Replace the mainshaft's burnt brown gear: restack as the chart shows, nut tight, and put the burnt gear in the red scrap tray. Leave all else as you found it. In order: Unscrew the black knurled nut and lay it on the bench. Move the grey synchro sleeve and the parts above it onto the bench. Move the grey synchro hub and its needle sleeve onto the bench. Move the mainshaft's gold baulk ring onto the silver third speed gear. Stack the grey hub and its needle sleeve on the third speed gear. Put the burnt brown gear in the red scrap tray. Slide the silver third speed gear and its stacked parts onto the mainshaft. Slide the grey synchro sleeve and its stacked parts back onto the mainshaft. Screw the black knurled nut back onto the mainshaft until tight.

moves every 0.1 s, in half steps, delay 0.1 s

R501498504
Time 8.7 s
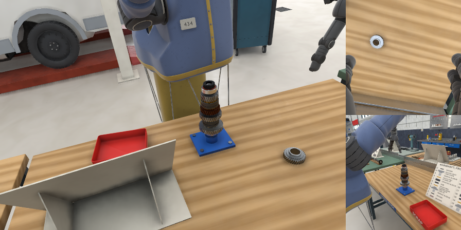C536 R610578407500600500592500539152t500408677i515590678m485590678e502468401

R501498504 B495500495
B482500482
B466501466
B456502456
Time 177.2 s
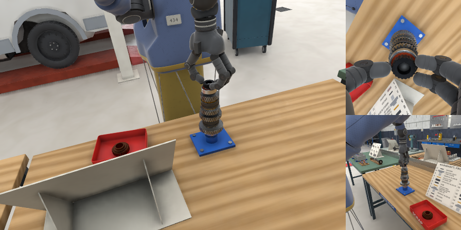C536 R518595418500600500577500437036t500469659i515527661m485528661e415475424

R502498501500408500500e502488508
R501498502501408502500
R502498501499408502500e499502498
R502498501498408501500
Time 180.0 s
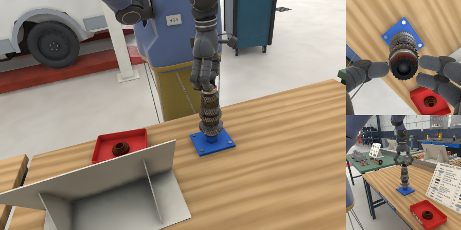C536 R518595418500600500463500407041t500467659i515531660m485531660e425452440

hold
hold
hold
R501498502500500500500t500507500i500495500m500495500
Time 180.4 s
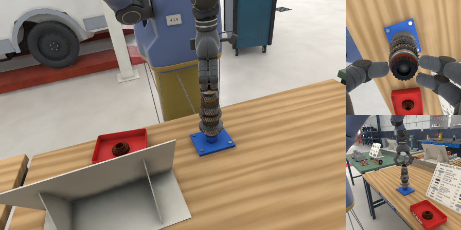C536 R518595418500600500487500401041t500467659i515531660m485531660e427450441

R499498502
Ri500495500m500495500
Rt500498500i500495500m500495500
Ri500495500m500495500
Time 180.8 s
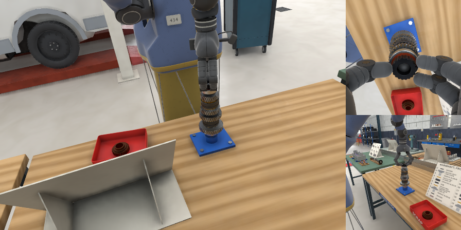C536 R518595419500600500488500401032t500473659i515527660m485526660e426450441

Ri500495500m500495500
Rt500500499i500499500m500499500
R503498503499508498500t500506497i500496498m500496498
R503498503499542498500t500512495i500492496m500492496e474538470
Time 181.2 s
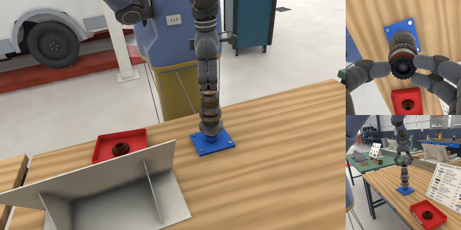C536 R518595418500600500487500401030t500470659i515523660m485522660e426451441

R503498503500576500500t500515493i500489494m500489494
R502498501500594500500m500488494
R503498503500598500500t500514494i500487495m500487494
R502498501500598500500
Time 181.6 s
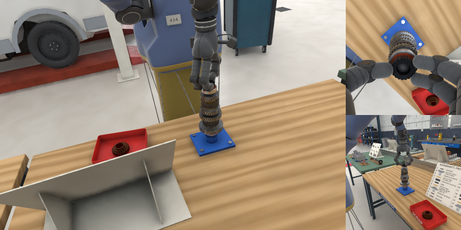C536 R518595418500600500443500418027t500473657i515523659m485522660e422457436

R502498501500598500500m500486494e488522485
R502498501499598498500i500487494
R502498501499598498500e488520487
R502498499500598500500
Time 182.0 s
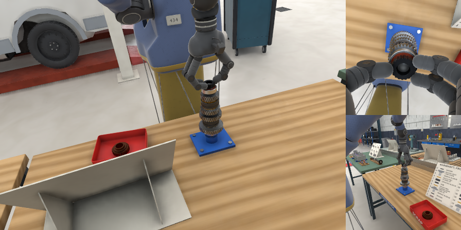C536 R518595418500600500401500485027t500473658i515523660m485522660e419462432

R502498499502596499500e490520486
R502498499501596498500
R502498499499598498500
R502498499500598500500e493520487
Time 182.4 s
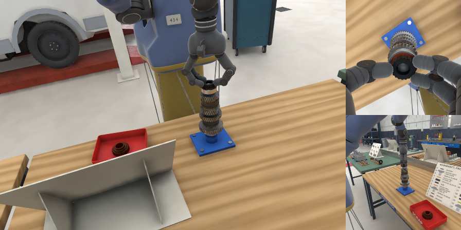C536 R518595418500600500412500547027t500473658i515523660m485522660e418465430

R502498499500598500500
R500498500500598500500e491518490
R500498500499598498500
R500500500500598500500e489520488
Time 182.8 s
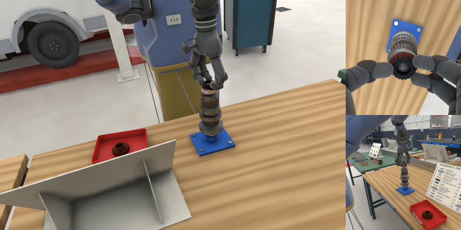C536 R518595418500600500465500594026t500474658i515523660m485523661e417469428

R500500500500596500500
R500498500500594500500e491518490
R498498501500594500500e493504498
R498500501500592500500e496500501
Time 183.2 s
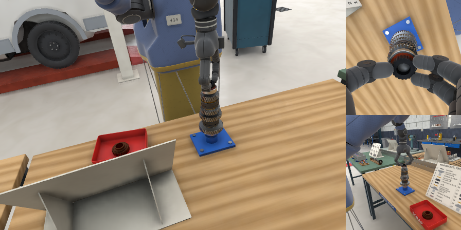C536 R518595418500600500536500593026t500474658i515523660m485523661e416472425

R499500502500592500500
R499498502500596500500e492516492
R499500502500598500500t500513495m500485492
R499500502498598501500e494516491
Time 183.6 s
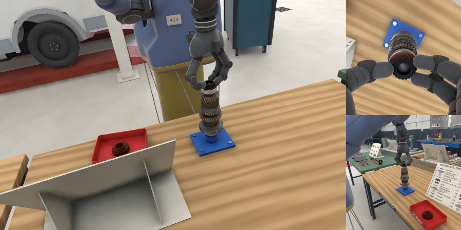C536 R518595418500600500588500548026t500474658i515523660m485523661e415473425

R499500502500596500500
R501500502500596500500e496516491
R499500502500598500500
R501500502500598500500e494516491
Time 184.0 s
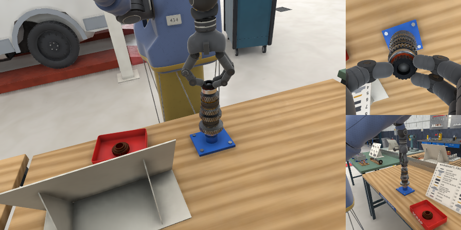C536 R518595418500600500598500478026t500474658i515523660m485523661e414476423

R501498502500592500500
R501498502500560500500
R501500502500524500500
hold
